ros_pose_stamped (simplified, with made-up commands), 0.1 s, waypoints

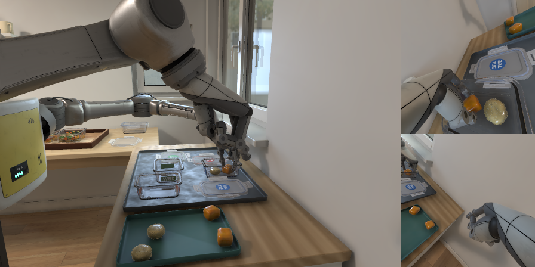R 644 -356 267, 0 0 -100, 95 30 0, 0, tips 27 85 103, 31 114 134, 5 43 70, -11 40 63. L 785 229 38, 0 0 -100, -66 75 0, 22, tips 14 -23 134, 16 -75 135, 7 -48 73, -11 -45 65. Base. Camera 578 -747 402, 9 97 -22, 100 -9 0
right_pose: {position: {x: 0.6438, y: -0.3564, z: 0.2674}, orientation: {x: -0.593, y: -0.805, z: -0.001, w: 0.002}}
right_gripper: {position: 0.0000}
right_thumb: {thumb_x: 0.0271, thumb_y: 0.0848, thumb_z: 0.1025}
right_index: {index_x: 0.0307, index_y: 0.1141, index_z: 0.1342}
right_middle: {middle_x: 0.0054, middle_y: 0.0435, middle_z: 0.0699}
right_ring: {ring_x: -0.0106, ring_y: 0.0402, ring_z: 0.0634}
left_pose: {position: {x: 0.7852, y: 0.2295, z: 0.0383}, orientation: {x: 0.352, y: -0.936, z: 0.000, w: 0.001}}
left_gripper: {position: 0.0223}
left_thumb: {thumb_x: 0.0140, thumb_y: -0.0226, thumb_z: 0.1340}
left_index: {index_x: 0.0162, index_y: -0.0745, index_z: 0.1355}
left_middle: {middle_x: 0.0070, middle_y: -0.0476, middle_z: 0.0731}
left_ring: {ring_x: -0.0109, ring_y: -0.0447, ring_z: 0.0648}
base: {forward: 0.0000, left: 0.0000, turn_left: 0.000}

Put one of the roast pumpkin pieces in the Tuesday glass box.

right_pose: {position: {x: 0.6434, y: -0.3563, z: 0.2674}, orientation: {x: -0.593, y: -0.805, z: 0.001, w: -0.002}}
right_thumb: {thumb_x: 0.0271, thumb_y: 0.0867, thumb_z: 0.1013}
right_index: {index_x: 0.0306, index_y: 0.1188, index_z: 0.1311}
right_middle: {middle_x: 0.0055, middle_y: 0.0432, middle_z: 0.0687}
right_ring: {ring_x: -0.0104, ring_y: 0.0404, ring_z: 0.0638}
left_pose: {position: {x: 0.7851, y: 0.2301, z: 0.0387}, orientation: {x: 0.353, y: -0.936, z: 0.001, w: 0.001}}
left_gripper: {position: 0.0294}
left_thumb: {thumb_x: 0.0130, thumb_y: -0.0176, thumb_z: 0.1340}
left_index: {index_x: 0.0162, index_y: -0.0816, index_z: 0.1355}
left_middle: {middle_x: 0.0070, middle_y: -0.0476, middle_z: 0.0751}
left_ring: {ring_x: -0.0109, ring_y: -0.0437, ring_z: 0.0662}
base: {forward: 0.0000, left: -0.0003, turn_left: 0.000}
